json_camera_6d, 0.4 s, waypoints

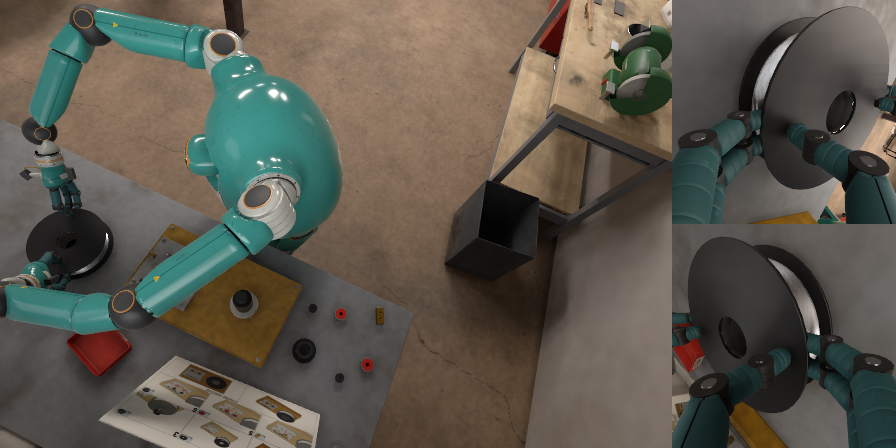R -766 -33 1052, -3 87 49, -18 -48 86, 5, tips 0 -3 141, 12 19 147, -12 19 147. L -742 118 989, -19 -17 97, -2 -98 -17, 11, tips 0 11 143, 12 -17 148, -12 -16 147. Base. Camera 1103, 14 -43 -89
{"right": {"position": [-0.766, -0.033, 1.052], "rotation": [-0.983, 0.059, -0.176, -0.182, -0.484, 0.856], "gripper": 0.005, "thumb": [0.000, -0.003, 0.141], "index": [0.012, 0.019, 0.147], "middle": [-0.012, 0.019, 0.147]}, "left": {"position": [-0.742, 0.118, 0.989], "rotation": [-0.982, 0.050, -0.183, -0.017, -0.984, -0.175], "gripper": 0.011, "thumb": [0.000, 0.011, 0.143], "index": [0.012, -0.017, 0.148], "middle": [-0.012, -0.016, 0.147]}, "base": [0.000, 0.000, 0.000]}

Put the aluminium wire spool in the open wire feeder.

{"right": {"position": [-0.760, -0.083, 1.006], "rotation": [-0.978, 0.087, -0.192, -0.210, -0.494, 0.844], "gripper": 0.000, "thumb": [0.000, 0.008, 0.136], "index": [0.012, -0.004, 0.137], "middle": [-0.012, -0.003, 0.137]}, "left": {"position": [-0.731, 0.067, 0.941], "rotation": [-0.976, 0.076, -0.205, -0.038, -0.983, -0.181], "gripper": 0.000, "thumb": [0.000, 0.008, 0.142], "index": [0.012, -0.003, 0.141], "middle": [-0.012, -0.002, 0.141]}, "base": [0.000, 0.000, 0.000]}
